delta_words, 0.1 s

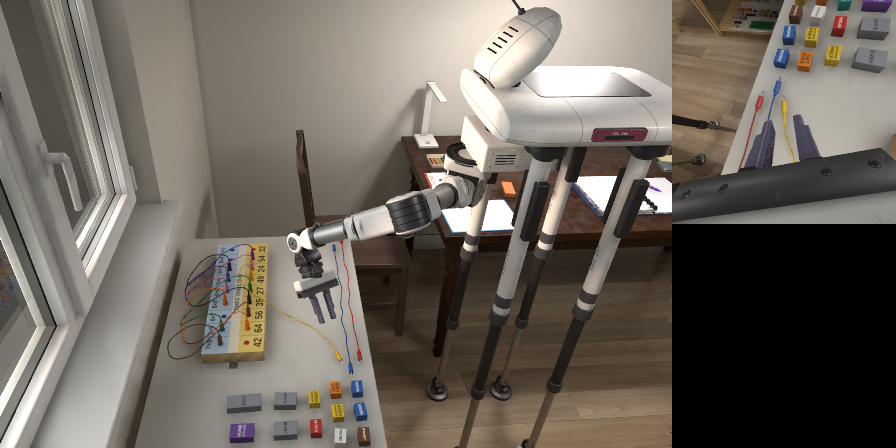R -2 1037 1059, 33 77 -55, -86 1 -51, 25. Base. Camera 1907, 1 56 83, 100 -2 0

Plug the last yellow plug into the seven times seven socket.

R right 23 down 43 near 33 tipnear 9 cw 8 tipright 5
